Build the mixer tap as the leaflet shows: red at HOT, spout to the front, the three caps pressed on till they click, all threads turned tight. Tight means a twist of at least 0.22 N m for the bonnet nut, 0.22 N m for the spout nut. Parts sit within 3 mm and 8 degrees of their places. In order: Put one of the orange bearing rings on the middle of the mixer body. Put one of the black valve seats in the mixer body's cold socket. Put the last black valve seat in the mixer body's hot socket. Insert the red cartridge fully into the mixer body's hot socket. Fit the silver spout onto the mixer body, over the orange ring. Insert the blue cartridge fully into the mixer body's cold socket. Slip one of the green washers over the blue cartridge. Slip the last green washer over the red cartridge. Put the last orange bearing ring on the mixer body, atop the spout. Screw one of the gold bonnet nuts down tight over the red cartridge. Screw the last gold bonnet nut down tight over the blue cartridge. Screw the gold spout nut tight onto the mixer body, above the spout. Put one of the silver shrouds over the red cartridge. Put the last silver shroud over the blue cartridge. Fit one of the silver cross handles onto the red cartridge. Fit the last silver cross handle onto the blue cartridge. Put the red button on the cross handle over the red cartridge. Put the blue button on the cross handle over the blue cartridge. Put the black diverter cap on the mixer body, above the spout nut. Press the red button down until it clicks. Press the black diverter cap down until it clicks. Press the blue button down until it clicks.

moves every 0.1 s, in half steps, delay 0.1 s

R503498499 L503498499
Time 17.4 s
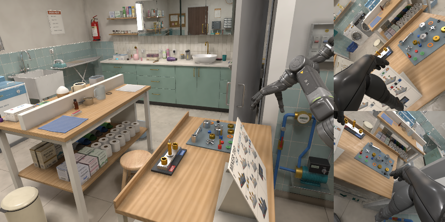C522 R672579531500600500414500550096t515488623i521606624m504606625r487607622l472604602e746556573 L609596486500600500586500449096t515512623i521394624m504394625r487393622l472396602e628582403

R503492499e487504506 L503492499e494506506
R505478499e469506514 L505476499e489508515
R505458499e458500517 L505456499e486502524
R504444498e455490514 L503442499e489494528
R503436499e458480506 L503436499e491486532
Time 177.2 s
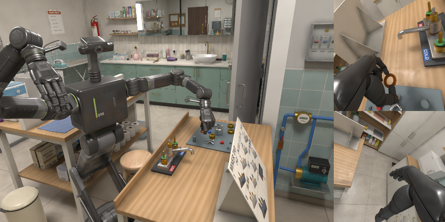C522 R409560425500600500572500431096t515488623i521606624m504606625r487607622l472604602e334565437 L541649534496600502492498600019t518478607i517433608m506455563r490458556l478459551e514591627

L397478434502500504500
L396476436502500504500e518480457
L396476436e521476447
L396476436501500503500e521472443
L396478436500500504500e521472431
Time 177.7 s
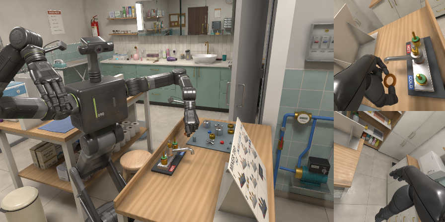C522 R409560425500600500572500431096t515488623i521606624m504606625r487607622l472604602e334565437 L515644517494600504492496600019t517477607i517433608m506455563r490457556l478459551e519587617

L405484441
L420494450501500503500
L444510466
L470526483
L490530497
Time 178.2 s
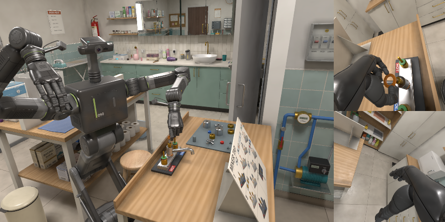C522 R408560424500600500572500431096t515488623i521606624m504606625r487607622l472604602e334565437 L498644506493600505493495600019t517477607i517433608m506455563r490457556l478459551e522584603

L501518503
hold
hold
hold
hold
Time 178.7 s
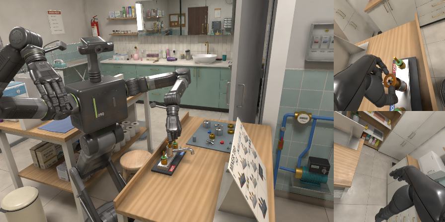C522 R409560424500600500572500431096t515488623i521606624m504606625r487607622l472604602e334565437 L498646506492600504493495600019t517477607i517433608m506455563r490457556l478459551e522585603

hold
L502500501
hold
hold
L501500503
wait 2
L499502502
L499506502502500501500
L499512502
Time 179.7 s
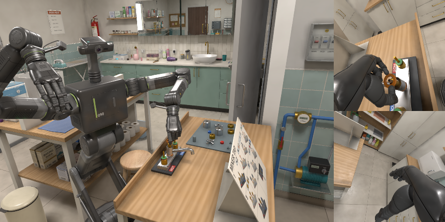C522 R409560424500600500572500431096t515488623i521606624m504606625r487607622l472604602e334565437 L498647506492600504493495600019t517477607i517433608m506455563r490457556l478459551e523585603

L501514503
L501518503
L501522503
L499524502
L500520500
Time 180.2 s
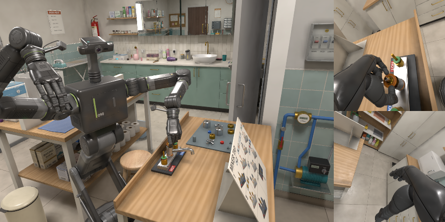C522 R409560424500600500572500431096t515488623i521606624m504606625r487607622l472604602e334565437 L498653507492600505492494600019t517477607i517433608m506455563r490457556l478459551e523587602

L500512500
hold
hold
hold
Lt499498499i501504499
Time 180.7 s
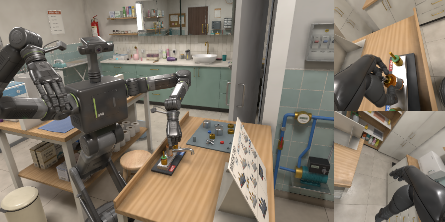C522 R409560424500600500572500431096t515488623i521606624m504606625r487607622l472604602e334565437 L498654507492600505493494600019t517477607i517433608m506455563r490457556l478459551e523588602

Lt501500500i500501500
Lt500501500i500499500
Lt500502500i500498500
Lt499503500i499497500
L502494501t499507500i499492499m500501505r500500503l500501501
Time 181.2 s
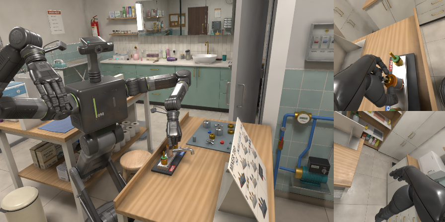C522 R409560424500600500572500431096t515488623i521606624m504606625r487607622l472604602e334565437 L498654507492600505493494600021t517479607i517431608m506455563r490457556l478459551e523588602

L501480503i499491499m500500506r500503506l501502505
L502462501t500503499m500500506r500502504l501501504
L499444502m500500506r500502506l501501506
L501436503m500501505r500501505e495470509
L514438512500492500500l500501504e492472518
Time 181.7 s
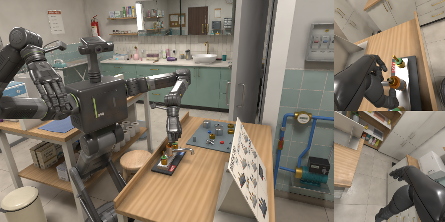C522 R409560424500600500572500431096t515488623i521606624m504606625r487607622l472604602e334565437 L498645507492600505492495600030t516484607i516422607m506456572r490460564l479461557e522585604

L534450524499484497500m500500502l500500502e489482535
L562474545499478497500e484500560
L583496561499474497500
L596512571499472497500
L597514572498472496500
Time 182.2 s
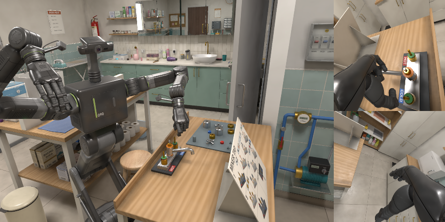C522 R409560425500600500572500431096t515488623i521606624m504606625r487607622l472604602e334565437 L515640519493600502473496596030t516484607i516422607m506457574r490460566l479461559e518585617

L599514573499472495500
L599514573500470496500
L598514570500470496500
L597514569499472497500
L598514570498472496500
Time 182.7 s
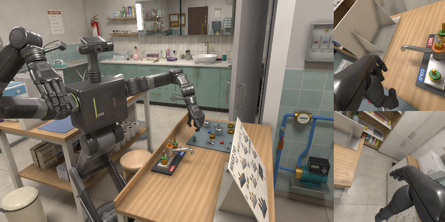C522 R409560425500600500572500431096t515488623i521606624m504606625r487607622l472604602e334565437 L536643534496600500453498588030t516484607i516422607m506456574r490460566l479461559e511590632

L597514569499472495500
L597514569499472495500
L597514569500472496500
L598512570500472496500
L598512570500470496500
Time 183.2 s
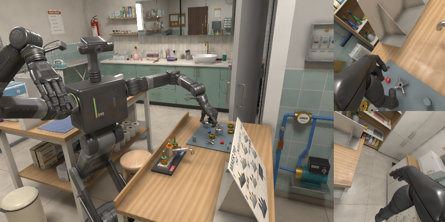C522 R409560425500600500572500431096t515488623i521606624m504606625r487607622l472604602e334565437 L561647552499600499433500574030t516484607i516422607m506456574r490460566l479461559e507593638

L597512569499470495500
L596514571498472496500
L597514569499472495500
L595512568500472496500
Re500502500 L592512564500472496500e512492484
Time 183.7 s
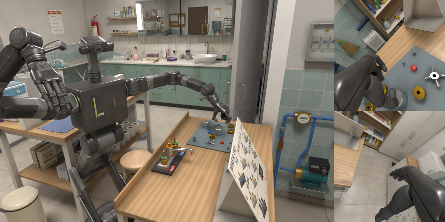C522 R409560425500600500572500431096t515488623i521606624m504606625r487607622l472604602e334565437 L582650567502600498419503558030t516484607i516422607m506456574r490460566l479461559e507594638

L585512560499474497500
L567506548499480495500
L547506534499486497500
L522502517
L509498505
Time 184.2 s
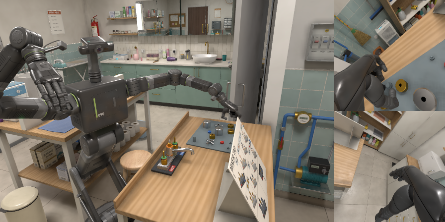C522 R409560425500600500572500431096t515488623i521606624m504606625r487607622l472604602e334565437 L596653578504600497411505546030t516484607i516422607m506456574r490460566l479461559e510593634

hold
hold
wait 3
L498498496
hold
hold
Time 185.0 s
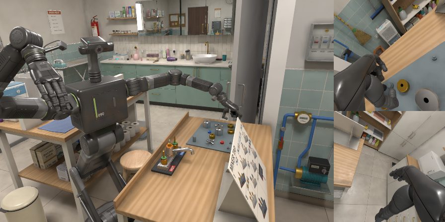C522 R409560425500600500572500431096t515488623i521606624m504606625r487607622l472604602e334565437 L596652577504600497411505546030t516484607i516422607m506456574r490460566l479461559e510593634

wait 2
Lt500502504i500497506m500500504
Lt503509512i501489514m499496522
Lt500518516i502479516m498473543
Lt498524511i504478509m499448544
Lt499518505i506489503m500445527
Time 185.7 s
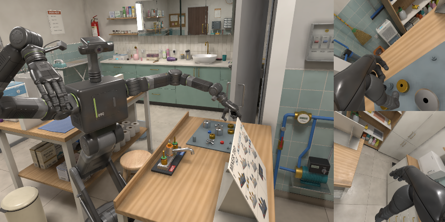C522 R409560425500600500572500431096t515488623i521606624m504606625r487607622l472604602e334565437 L596653577504600497411505546059t517497622i517403624m504444609r490460566l479461559e510593634

Lt499510500i506495500m502464507
Li504498500m502483500
hold
Lt499501500
Lm500499500
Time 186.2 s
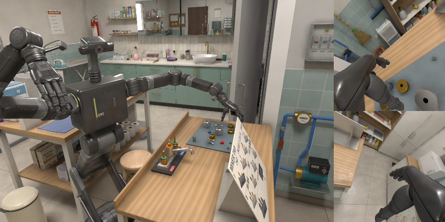C522 R409560425500600500572500431096t515488623i521606624m504606625r487607622l472604602e334565437 L596652577504600497411505546096t515512623i524394624m507394625r490460566l479461559e510593634

Lt500492501i500503501m500503500
L500502500t500488501i500508501m500508500
L500508500t500486501i500511501m500512500
L498510499i500512500m500512500
L498510499i500511500m500512500
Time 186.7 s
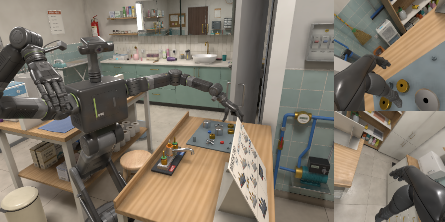C522 R409560425500600500572500431096t515488623i521606624m504606625r487607622l472604602e334565437 L596654577504600497411505546078t515498626i524406626m507406625r490460566l479461559e510593634

L498510499i500511500m500512500
L500512500501498498500t500498498i500511500m500512500
L500510500t500492500i500504500m500505500
L498510499t500490500i500504500m500504500
L498510499t500496500
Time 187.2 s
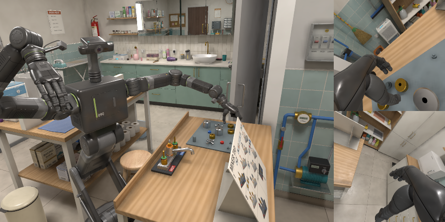C522 R409560425500600500572500431096t515488623i521606624m504606625r487607622l472604602e334565437 L596657577505600498411506545056t515490625i524419626m506419625r490460566l479461559e510593634

L498512499t500501500
L501510498t500498500
L499510497t500496500i500502500m500502500
L498510499t500498500i500500499m499500500
L498512499t500498500i500501500m500501500
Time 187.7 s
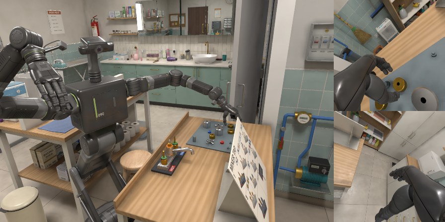C522 R409560425500600500572500431096t515488623i521606624m504606625r487607622l472604602e334565437 L596659577505600498411505545050t515487625i524422626m506422625r490460566l479461559e511594633

L500510500i500499500m500499500
L500510500
L500510500
L498510499
L498510499
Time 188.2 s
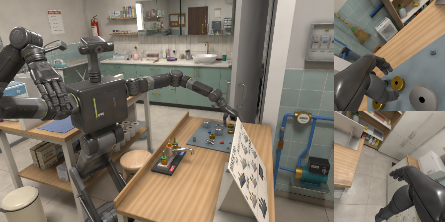C522 R409560425500600500572500431096t515488623i521606624m504606625r487607622l472604602e334565437 L597663577505600498411505545050t515486625i524421625m506421625r490460566l479461559e511594633

L498512499
L498518499
L498526499
L500530500
L500528500
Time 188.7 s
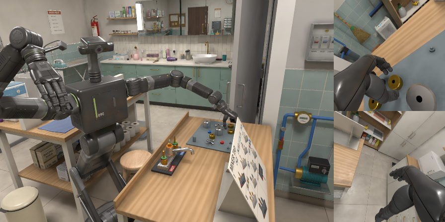C522 R409560425500600500572500431096t515488623i521606624m504606625r487607622l472604602e334565437 L596667577505600498411505545050t515486625i524421625m506421625r490460566l479461559e512595631

L501518498
hold
L498500499
hold
hold
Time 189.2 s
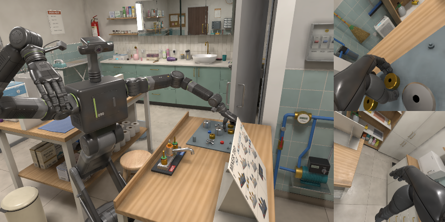C522 R409560425500600500572500431096t515488623i521606624m504606625r487607622l472604602e334565437 L596670577505600498411505545050t515486625i524421625m506421625r490460566l479461559e512596631

Lt500494500i500506500m500506500
Lt500489500i500511500m500511500
Lt501494499i500502499m500502499
Lt501485497i499505499m500505498r500499498l500500498
Lt502480495i499507498m500507497r500500497l501500497
Lt502480495i499510498m500509497
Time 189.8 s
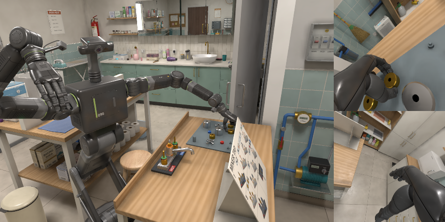C522 R409560425500600500572500431096t515488623i521606624m504606625r487607622l472604602e334565437 L596670577505600498411505545034t515477624i523428625m506428624r490460563l479461557e512596631

L498490499m500509498r500500497l501499497
L498472499500498500500t501487498i500507499m500506499r500500497
L494446494500492500500l500500498
L485422487500484500500r500500497l500500498
L462422467500478500500t501486497m500507498l500500498
